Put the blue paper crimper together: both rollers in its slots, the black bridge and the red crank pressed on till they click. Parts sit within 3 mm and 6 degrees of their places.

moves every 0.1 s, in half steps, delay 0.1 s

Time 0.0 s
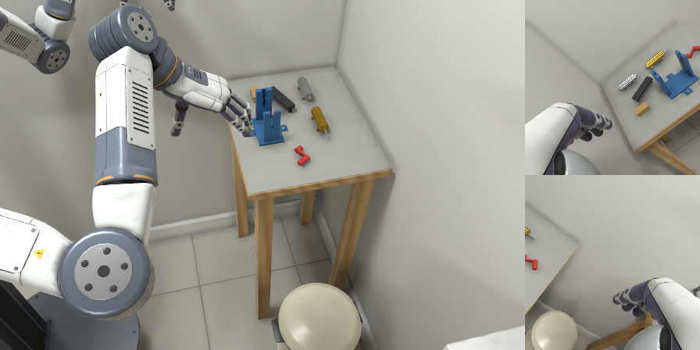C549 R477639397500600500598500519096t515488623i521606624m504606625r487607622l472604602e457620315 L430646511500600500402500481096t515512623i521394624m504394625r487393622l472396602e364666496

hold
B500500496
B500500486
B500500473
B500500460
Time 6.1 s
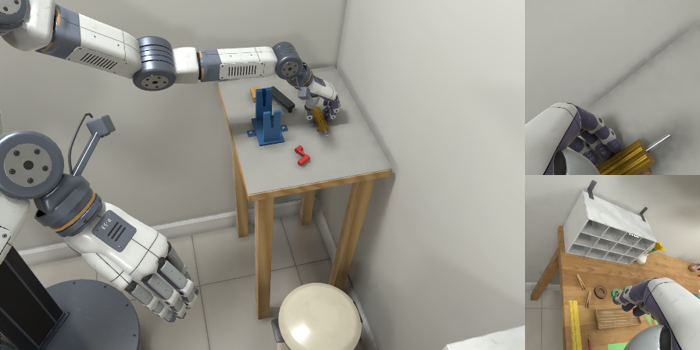C549 R463639324500600500593500462096t515488623i521606624m504606625r487607622l472604602e401620266 L541717490500600500403500477036t515478624i521428626m504428625r488427622l473426609e438656466

hold
Lt500489500i500512500m500512500r500512500l500511500
Lt500495499i500503499m500501499r500506500l500506500
Lt500497500i500505500m500504500l500503500
Lt500496499i500504499m500502499r500501500l500506500
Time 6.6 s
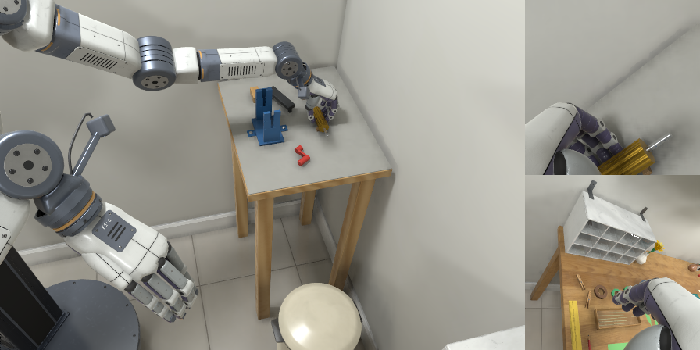C549 R463639324500600500593500462096t515488623i521606624m504606625r487607622l472604602e401620266 L541717490500600500403500477026t515473624i521433625m504432625r487434622l473433609e438656466

Lt501488497i500509498m500506499r500502499
Lt502481495i500512497m500506499r500503499
Lt502480494i499512497m500506499r500503499
Lm500505498
Lm500506498
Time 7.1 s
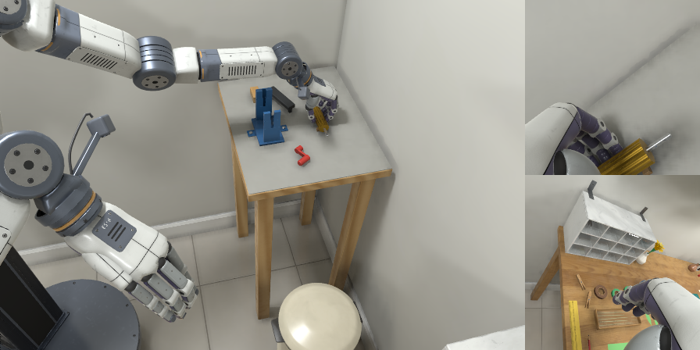C549 R463639324500600500593500462096t515488623i521606624m504606625r487607622l472604602e401620266 L541717490500600500403500477022t515472624i521435626m504435626r487435621l472439609e438656466

Li500512496
hold
Lr500495500l501495500
Li499510497r501495500l500492501
Lr502496499l500492501
Lr501495500l500492500
Lr499494500l501492500
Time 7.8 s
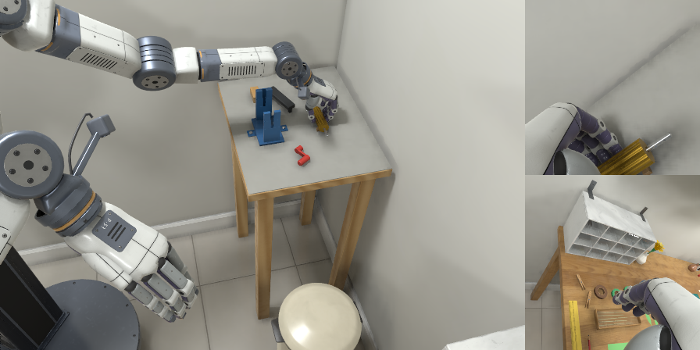C549 R463639324500600500593500462096t515488623i521606624m504606625r487607622l472604602e401620266 L541717490500600500403500477022t515472624i521435626m504435625r488431621l472432610e438656466

Lr499493501l501492500
Lr499495500l501492499
Ll502492499
Ll502492498
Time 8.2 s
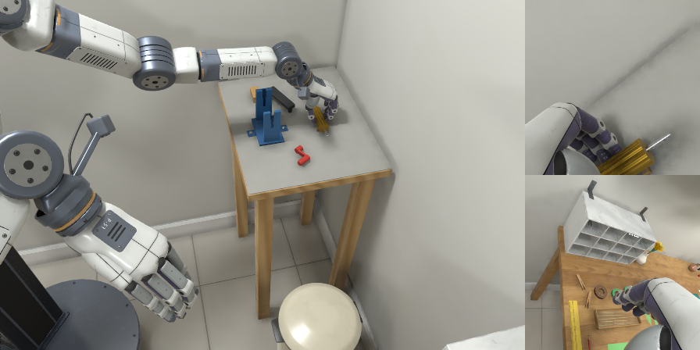C549 R463639324500600500593500462096t515488623i521606624m504606625r487607622l472604602e401620266 L541717490500600500403500477022t515472624i521435626m504435626r488423622l473422610e438656466

hold
hold
L496474499
L490448498
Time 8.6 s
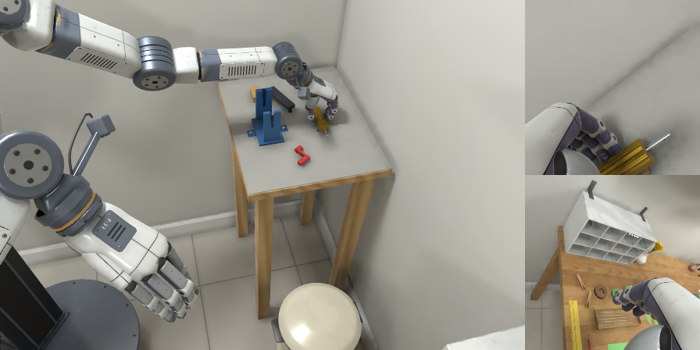C549 R463639324500600500593500462096t515488623i521606624m504606625r487607622l472604602e401620266 L541716490500600500403500477022t515471624i521435626m504435626r487422621l475415608e438656467

L474418497
L455402490
L441396487
L434400486
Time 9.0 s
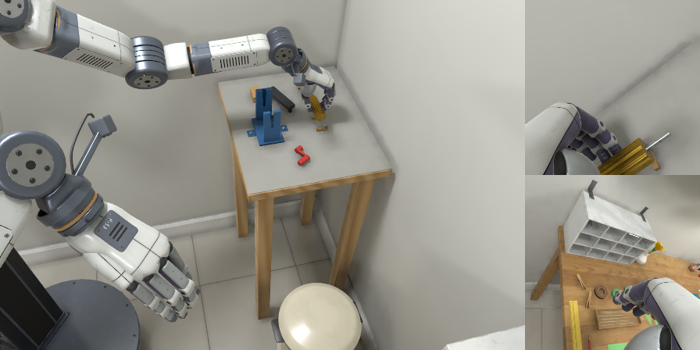C549 R464639324500600500593500462096t515488623i521606624m504606625r487607622l472604602e401620266 L536704490500600500403500477022t515471624i521435626m504435626r488422621l475414608e431658471

L424420484
L412440481
L400466479
L400486479
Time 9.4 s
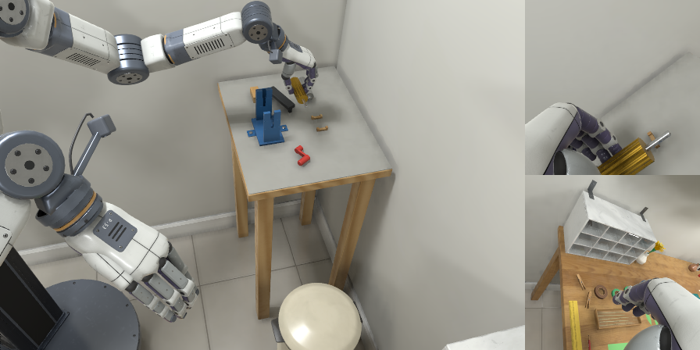C549 R464639324500600500593500462096t515488623i521606624m504606625r487607622l472604602e401620266 L521687486501600501403501477022t515471624i521435626m504435626r488422621l475414608e418662478

L422508483
L449522489
L477520495
L492508498
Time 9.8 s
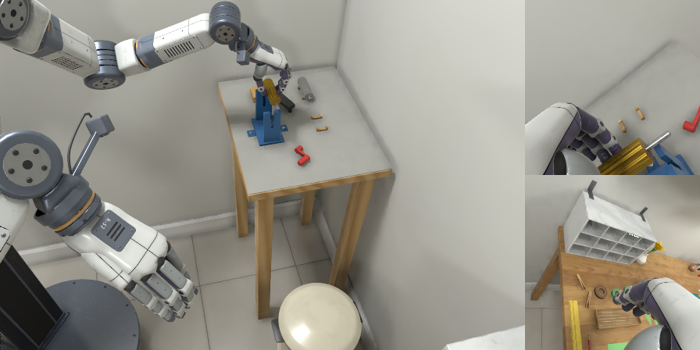C549 R463638324500600500593500462096t515488623i521606624m504606625r487607622l472604602e401620266 L505688483501600500403501477022t515471624i521435626m504435626r488422621l475414608e404667479

hold
hold
hold
hold
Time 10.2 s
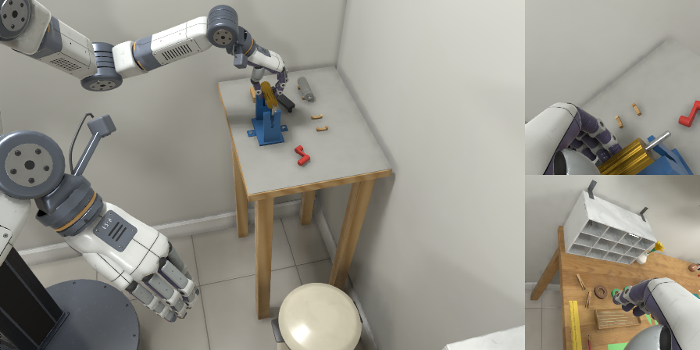C549 R463639324500600500593500462096t515488623i521606624m504606625r487607622l472604602e401620266 L504689483500600500403500477022t515471624i521435626m504435626r488422621l475414608e402667479

hold
L500498498
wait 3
L498502500502502500500
L496510499504506501500
